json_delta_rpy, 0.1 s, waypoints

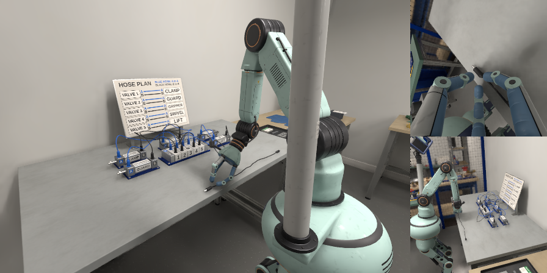R 259 110 884, -1 72 -69, 4 -69 -72, 21, tips 0 -18 147, 16 9 147, -16 10 147. Base. Camera -211 590 1321, 70 -62 -36, -66 -75 3

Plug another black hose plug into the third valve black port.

{"arm": {"position": {"x": -0.7, "y": 11.0, "z": -23.0}, "rotation": {"roll": -0.1, "pitch": -0.1, "yaw": -0.1}, "thumb": {"thumb_x": 0.0, "thumb_y": -0.1, "thumb_z": 0.0}, "index": {"index_x": 0.0, "index_y": -0.1, "index_z": 0.0}, "middle": {"middle_x": -0.4, "middle_y": 0.2, "middle_z": 0.6}}, "base": {"forward": -0.3, "left": 0.8, "turn_left": 0.0}}
